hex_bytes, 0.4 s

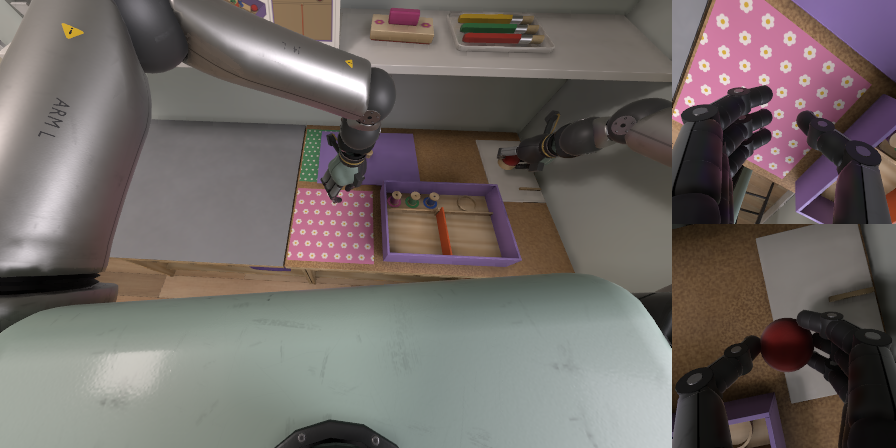R 550 542 495, 11 84 53, 98 -1 -20, 45, tips 0 -30 145, 23 20 145, 0 33 147, -23 28 146. L 16 528 365, -12 99 9, 89 7 45, 22, tips 0 21 145, 23 -19 146, 0 -19 146, -23 -19 146. Base. Head -4 64. Camera 651, 0 90 44, 100 0 0

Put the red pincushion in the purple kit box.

51D5795AA88181E746C27800800800800800800800800800800800800800800800800800800D3B800800800800800800800800800800800800800800800800800
